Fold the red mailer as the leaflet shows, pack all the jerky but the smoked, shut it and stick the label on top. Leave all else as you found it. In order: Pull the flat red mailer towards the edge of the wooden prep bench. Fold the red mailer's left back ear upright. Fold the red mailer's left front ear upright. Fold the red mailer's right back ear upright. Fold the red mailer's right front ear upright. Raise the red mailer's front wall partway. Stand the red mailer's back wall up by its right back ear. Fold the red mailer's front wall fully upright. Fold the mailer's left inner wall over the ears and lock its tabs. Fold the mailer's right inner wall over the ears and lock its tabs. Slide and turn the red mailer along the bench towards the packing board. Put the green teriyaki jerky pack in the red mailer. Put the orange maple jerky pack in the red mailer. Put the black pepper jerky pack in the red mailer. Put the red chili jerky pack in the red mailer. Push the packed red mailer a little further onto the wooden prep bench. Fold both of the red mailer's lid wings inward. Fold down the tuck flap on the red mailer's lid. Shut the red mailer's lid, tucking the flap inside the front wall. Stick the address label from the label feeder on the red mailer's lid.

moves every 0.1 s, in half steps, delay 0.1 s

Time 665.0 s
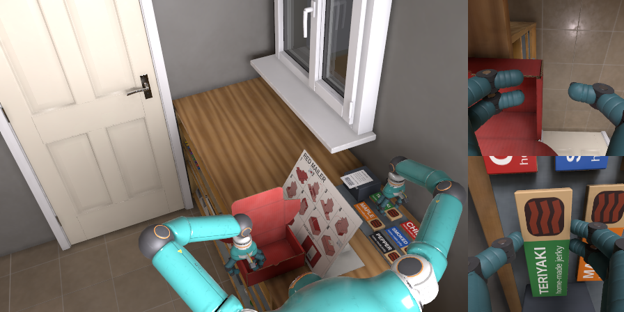C540 R629835556500600501407500463047t500468645i512532646m488532646e644749487 L483817479500600501406500467042t500530629i512471631m488471631e429725438

R485380474507484501500e536444454
R485376474507484501500e531450454
R484376472508484503500e529460458
R481376474508484503500e522466463
R476382469505482502500e516470468
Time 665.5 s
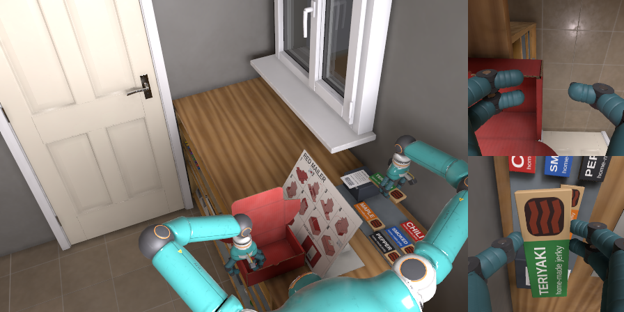C540 R625801549497600509414503450047t500468645i512532646m488532646e653734474 L483817479500600501406501467042t500530629i512471631m488471631e429725438

R460388463504478500500e509472476
R441398455506472499500e501476479
R421422447505466497500e498478490
R408444442503462496500e487480502
R396460439502460495500e480478509
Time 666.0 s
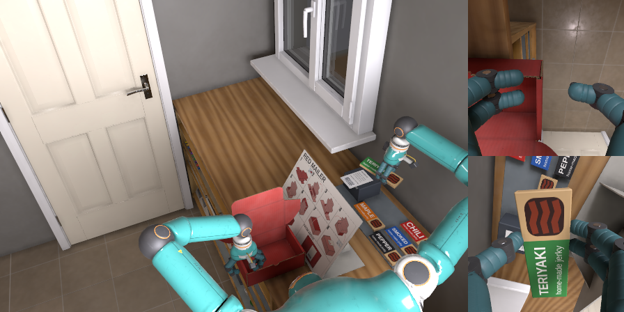C540 R612773538495599515428507431047t500468645i512531646m488532646e655726468 L483818479500600501406500467042t500530629i512471631m488471631e429725438

R390474437502460495500
R388480438502458495500
R388488441499458494500
R384500447499458494500e443474538
R383512454500458496500e435476540
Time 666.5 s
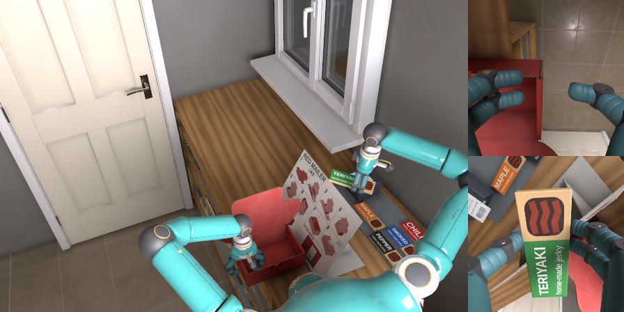C540 R582765521495599515460512409047t500468645i512531646m488532646e647721474 L483817479500600501406500467042t500530629i512471631m488471631e429725438

R382526461500458496500e427486546
R383540469499458494500e413492550
R387552476499460494500e410502549
R392560483500462496500e413512546
R403570486498466496500e413520541
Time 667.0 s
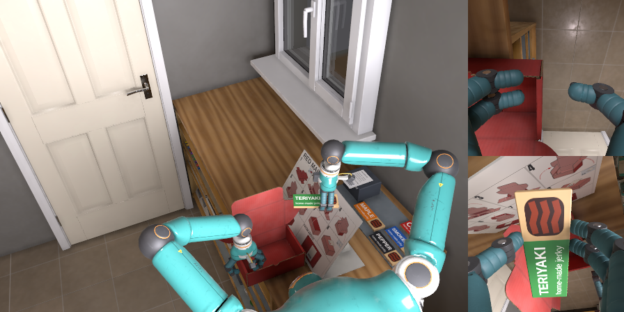C540 R550773511496599513500513401047t500468645i512531646m488532646e625717486 L483817479500600501406500467042t500530629i512471631m488471631e430725438

R413576488496472495500e416528538
R422576490496478497500e422534531
R430584493495482498500e426542526
R438584496495486498500e431544522
R445588497492490497500e434550520
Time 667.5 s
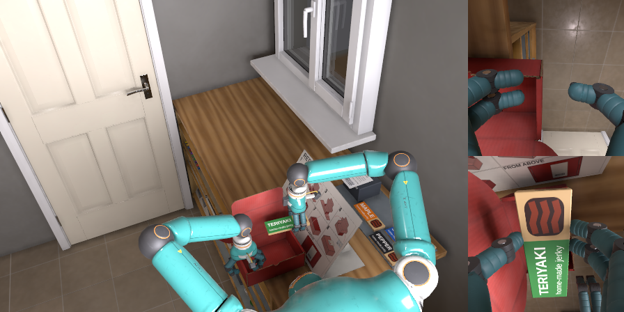C540 R527794508497600508525508404047t500468645i512531646m488532646e602725496 L483817479500600501406500467042t500530629i512471631m488471631e429725438

R448588498492490497500e439554516
R451580499495490498500e441552510
R460570499495492498500e450546506
R471556499
R484528499498498501500
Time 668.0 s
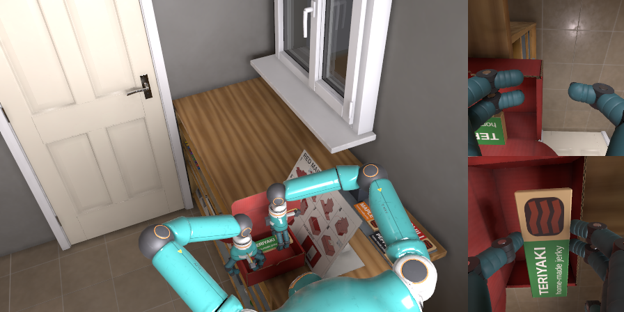C540 R513817507500600501534500406047t500468645i512531646m488532646e585739500 L483818479500600501406500467042t500530629i512471631m488471631e429725438

R495508498
hold
hold
R500522509
R497548517
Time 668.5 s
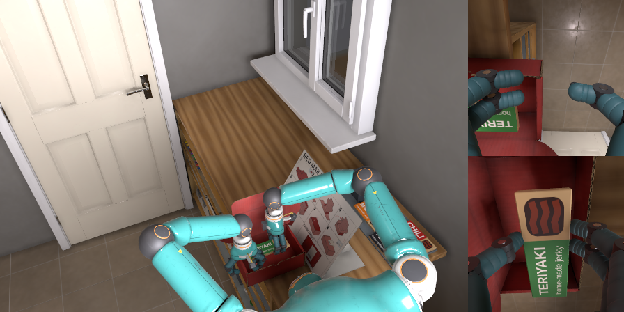C540 R511821507500600500535500406047t500468645i512531646m488532646e582742500 L483818479500600501406500467042t500530629i512471631m488471631e429725438

R495570522
R493580523
R495578518502500499500e479544499
R496566511e483534497
R498546505e489526496
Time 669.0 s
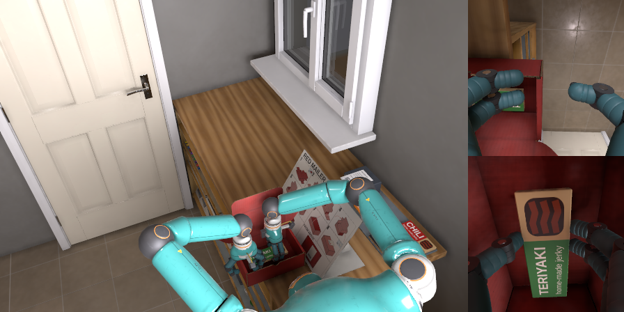C540 R510839512500600499535499406047t500468645i512531646m488532646e578754500 L483818479500600501406500467042t500530629i512471631m488471631e429725438

R501532502
R500516500
Rt500508498i500493499m500494499
Rt500503500i500498500m500498500
Rt500499500i500501500m500501500
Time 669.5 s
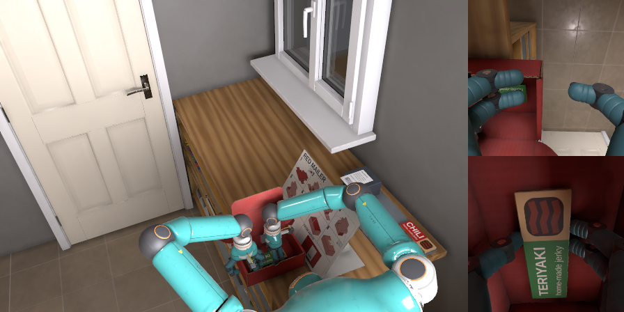C540 R509846513500600500535500406047t500467645i512531646m488531646e577758500 L483818479500600501406500467042t500530629i512471631m488471631e430725438

Rt500498500i500503501m500503501
Rt500497500i500504501m500504501
Rt500497500i500505501m500505501
Ri500506501m500506501
Ri500506501m500506501
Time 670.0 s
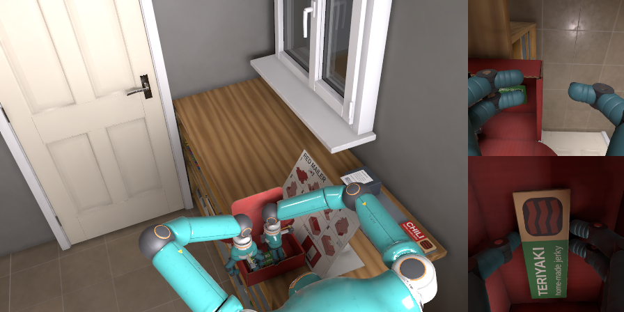C540 R509846513500600500535500406052t500463645i512532646m488532646e577758500 L483818479500600501406500467042t500530629i512471631m488471631e429725438

Ri500507501m500507501
Ri500508501m500508501
Ri500509501m500509501
hold
Rt500499500i500508501m500508501
Ri500508501m500508501
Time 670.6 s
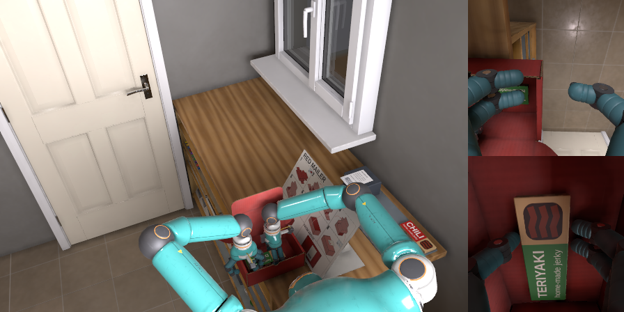C540 R509846513500600500535500406055t500463645i512535646m488535646e577758500 L483818479500600501406500467042t500530629i512471631m488471631e429725438

hold
Rt500498499i500507501
Rm500506501
hold
Ri500505501
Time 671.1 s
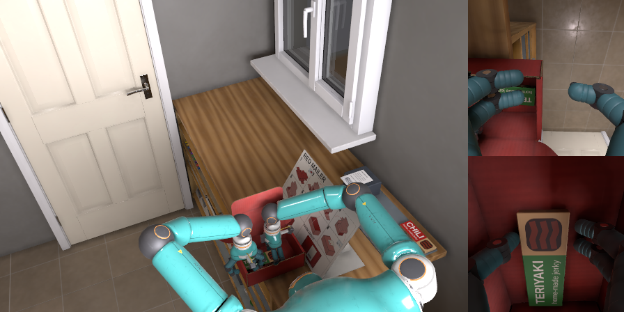C540 R509845513500600500535500406059t500462645i512538646m488538646e577758500 L483818479500600501406500467042t500530629i512471631m488471631e429725438

Rt500499500i500504501m500504501
Rm500503501
R502504499t500502501i500500501m500499501
R503486496t500506500i500496500m500495500
R505460496t500510499i500492499m500492499
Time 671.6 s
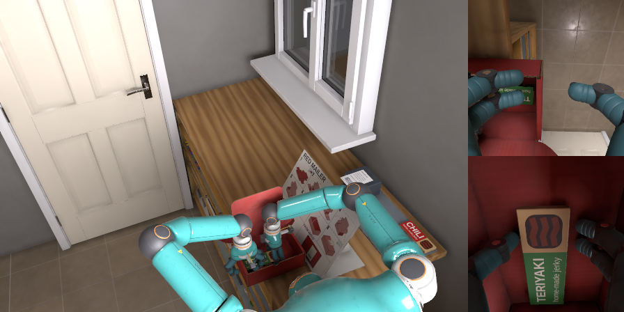C540 R509845513500600499535499406060t500462645i512539646m488540647e577758500 L483818479500600501406500467042t500530629i512471631m488471631e429725438

R505420491t500498500i500499500m500499500
R509392482t500493501i500503500m500503500e524430500
R524384484503508501500t500491501i500505501m500505501e541420498
R540386490504516503500m500503500e558422497
R554390492504520505500i500502500m500502500e569426492
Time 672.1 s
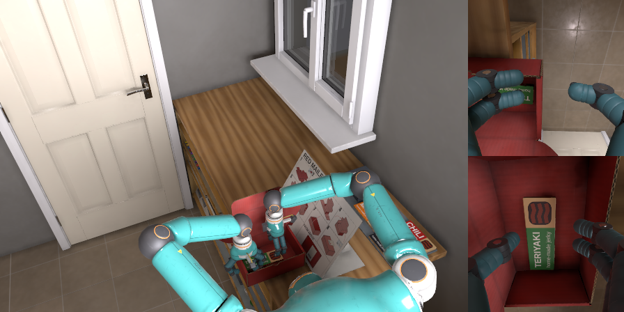C540 R512823510499600502533502406059t500461646i512538647m488538647e583743500 L483817479500600501406501467042t500530629i512471631m488471631e429725438

R558390497506522504500e573430485
R561392498506524504500e574434478
R566398499506526504500e577442475
R574400502504528505500e581450470
R583410507504532505500e581458466
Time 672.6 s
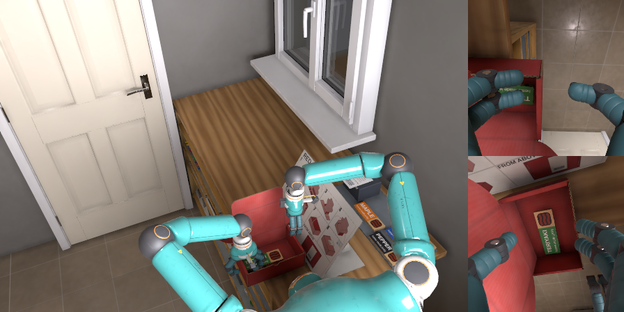C540 R528793509496600509511509401063t500459646i512540647m488540647e604724495 L483817479500600501406501467042t500530629i512471631m488471631e429725438

R591418510503536505500e588466461
R599426513501538506500e590478457
R604438519500540504500e588490456
R609446524500544504500e584496453
R610464532498546505500e580504453
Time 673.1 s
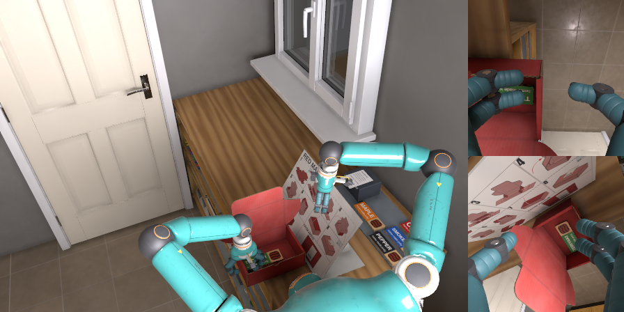C540 R554771512494599514477512403063t500459646i512540647m488540647e629716484 L483817479500600501406501467042t500530629i512471631m488471631e429725438

R613478542498546505500
R612488553499546507500
R607508562498546505500
R598526566497544504500
R590540568497540504500e523520489
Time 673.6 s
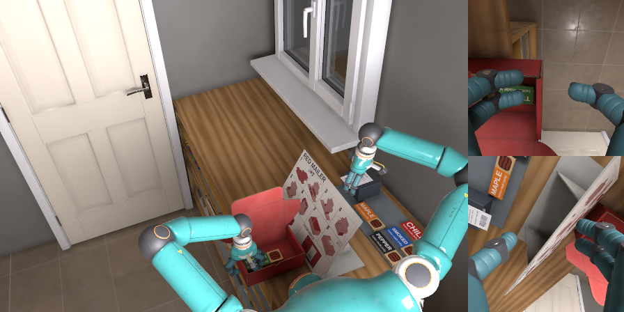C540 R584766524494599514437508423063t500459646i512540647m488540647e647721473 L483818479500600501406501467042t500530629i512471631m488471631e429725438

R577558565495536504500e514518498
R562572557495532503500
R547586548496526500500
R533586542495520498500
R523592534495516498500
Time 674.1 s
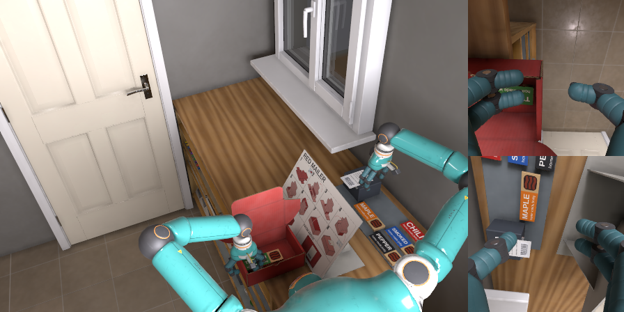C540 R604783541496599511415502447063t500459646i512540647m488540647e651727474 L483818479500600501406500467042t500530629i512471631m488471631e429725438

R516594528495514498500
R513592527493512499500e477524531
R512592525493510499500
R512594525495510498500
R512594525494512496500
